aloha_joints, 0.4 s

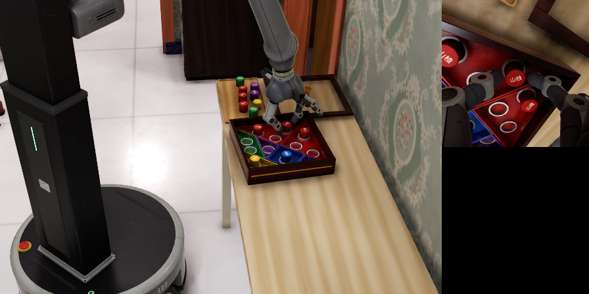R joints 60 69 4 89 2 18 -49, 406 -482 733, 14 -5 -99, 93 -34 15, 35, tips 0 -30 176, 30 106 171, 0 28 178, -30 105 171. Torso joints 871. Base. Camera -956 -1279 1814, 63 49 -60, 61 -79 0
[1.042, 1.210, 0.067, 1.548, 0.040, 0.313, -0.860, 0.23, 0.000, -0.030, 0.176, 0.030, 0.106, 0.171, 0.000, 0.028, 0.178, -0.030, 0.105, 0.171, 0.871, 0.000, 0.000, 0.000]

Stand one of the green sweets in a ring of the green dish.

[0.984, 1.128, 0.042, 1.637, 0.091, 0.293, -0.769, 0.23, 0.000, -0.030, 0.176, 0.030, 0.124, 0.157, 0.000, 0.028, 0.178, -0.030, 0.124, 0.158, 0.871, 0.000, 0.000, -0.001]
